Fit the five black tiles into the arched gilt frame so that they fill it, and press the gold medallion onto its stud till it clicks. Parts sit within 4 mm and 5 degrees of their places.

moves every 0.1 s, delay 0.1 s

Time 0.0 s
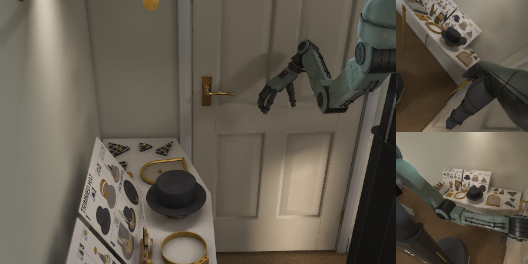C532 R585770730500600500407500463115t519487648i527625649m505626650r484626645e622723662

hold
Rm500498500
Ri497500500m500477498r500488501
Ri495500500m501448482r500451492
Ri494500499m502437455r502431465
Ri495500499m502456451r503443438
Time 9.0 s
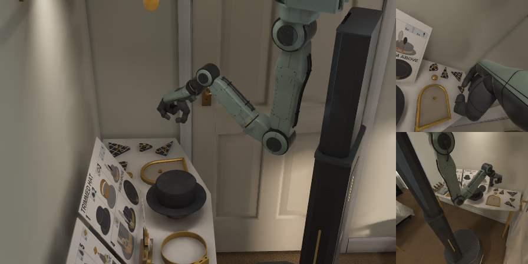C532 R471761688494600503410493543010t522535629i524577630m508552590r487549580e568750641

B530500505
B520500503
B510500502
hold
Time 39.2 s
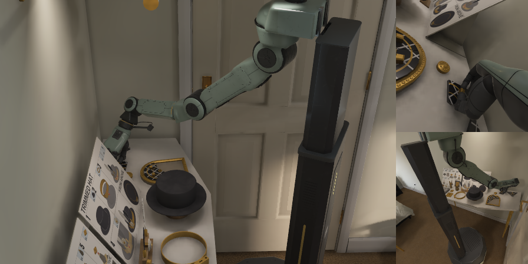C532 R413824698486599500449493414002t522539629i525568631m508552590r487548580e501741683

Rt501509496i501494496m500499496r500500496
Rm500500496
R500498500t501509497i502492497m500500496r500500497
R500491500t500506498i501495498m500500496r500500497
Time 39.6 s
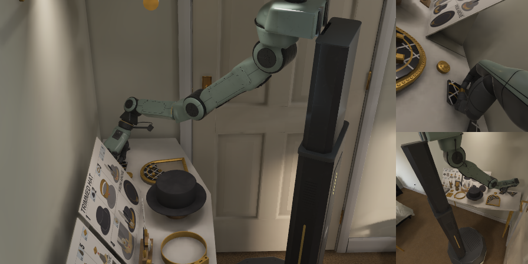C532 R413824698486599500449493414000t523541628i525568630m508552585r487548576e501741683

R501484500500501500500t500504499m500500496r500500497
R505483500500506500500m500500496r500501497
R508485500500511500500m500500496r500501497
R510487500500513500500t500506498i501494497m500500496r500501497
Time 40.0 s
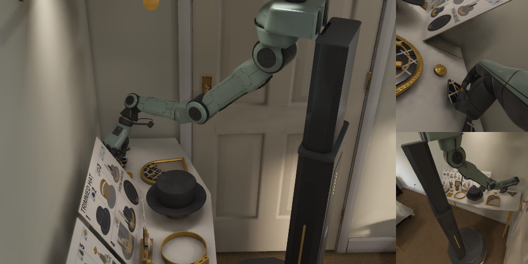C532 R414818699486599501446493416000t523541628i525568631m508552581r487549572e505746681

R510488500500514500500t500507497i501493496m500501497r500501497
R513493500500519500500t500508496i501492495
R517498500500524500500m500501499r500501498
R521500500500527500500t501509496i502490495r500501499
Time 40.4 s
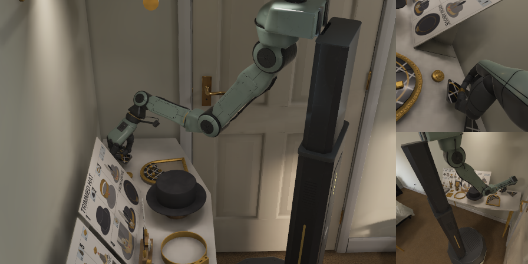C532 R419813699486599504427493432000t523541628i524568631m508553576r487550569e517756674

R524500500500531500500
R525500500500534500500
R524500499500534500500
R523500500500532500500
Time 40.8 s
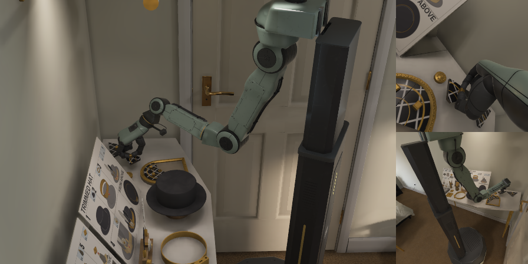C532 R429813699490599509404493472000t523541628i525567631m508554576r487551568e535766661

R522501500501530500500
R522501500501529499500
R521501499500529499500
R521501499500529500500
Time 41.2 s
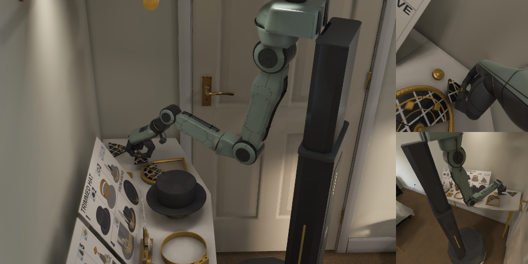C532 R440813700495599513402493519000t523541628i525567631m508554576r487551568e548770651

R521501500501529499500
R522500500501529499500
R522500500501530499500
R522501500501531499500
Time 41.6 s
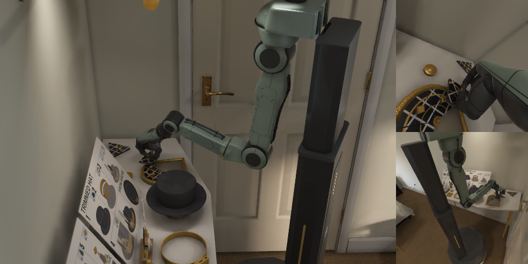C532 R450813699501599513420493559000t523541628i525567631m508554576r487551568e555771646

R523501499500532499500
R523501499500532499500
R522501499500531498500
R519502499500526498500
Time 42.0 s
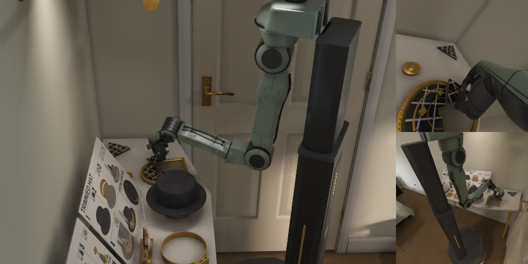C532 R460813699506599511456492590000t523541628i525567631m508554576r487551568e556771645

R514503499500519498500
R509503499500513498500
R504502499500507498500
R502501500500503499500
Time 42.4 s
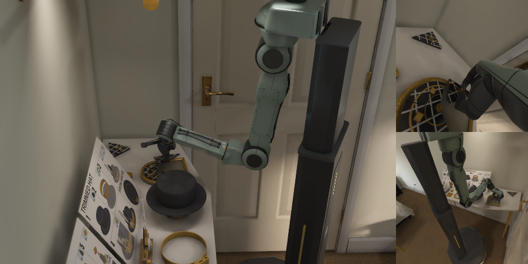C532 R467814699510599509486492599000t523541628i525567631m508554576r487551568e553771646

hold
hold
Rt500508497
hold
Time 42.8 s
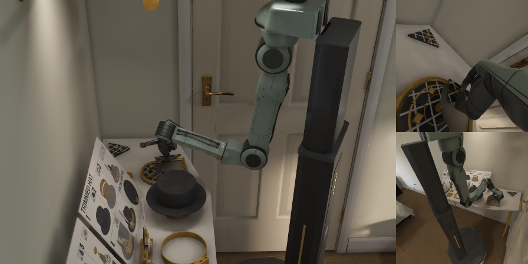C532 R467814699511599509489492599000t523541628i525567631m508554576r487551568e552771646

hold
R500507498502501500500
R500513497503503500500
R500512498502502500500
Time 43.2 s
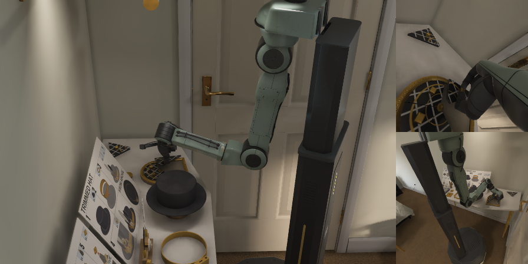C532 R467817698511599510490491599000t523541628i525567631m508554576r487551568e552771646

R500507499
R500504498
R499503497
R499504498
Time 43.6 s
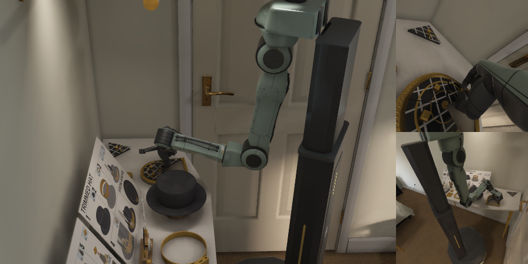C532 R467820698511599512491489599000t523541628i525567631m508554576r487551568e552771645

R500504500
R500503501
hold
hold
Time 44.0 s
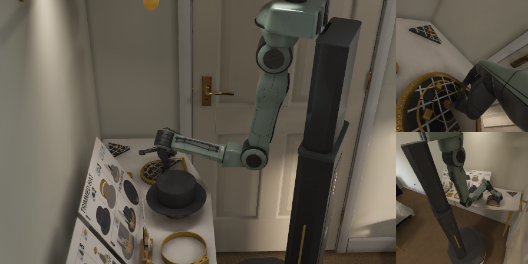C532 R467821698511599512491489599000t523541628i525567631m508554576r487551568e552771645

R500501500t500504498i501495497
Rt500501500i500499500
Rt500499500i500501500
Rt500499500
R500500500t500499500i500501500
R500498501t500498500i500501500
R500492501t500494501i499505500m500500501r500500501
R497485502t500492500i499509499m500499506r500498506
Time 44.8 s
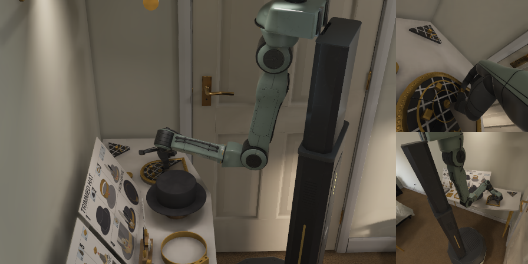C532 R467820698511599511491489599003t523539628i524569631m508554576r487551568e552771645

R482484511500499502500t499495500i499507499m500500507r500499506
R465486521499499504500t499500500m500500507r500499507
R453492527498498506500t500503500m500500507r500499506
R448498529499498506500t500503500m500499506r500499505
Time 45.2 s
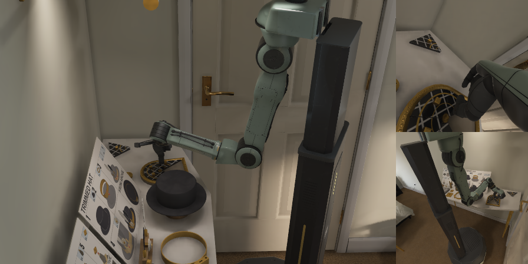C532 R459814702508599511491490599013t522533629i523577630m508553583r487550574e545770647

R448500531499498507500
R449499530498498507500
R451499529499498507500
R452500528499498507500
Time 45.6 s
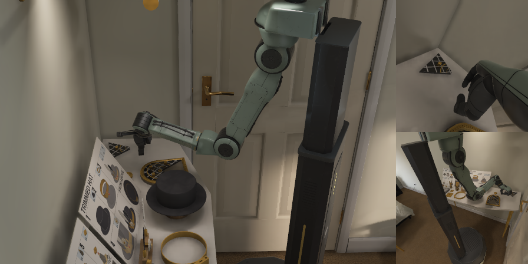C532 R436814715499600508488492599010t522536629i523577630m508552589r487549579e526765655

R455502526499498507500
R459503523499498506500
R471507517499498505500
R483509511
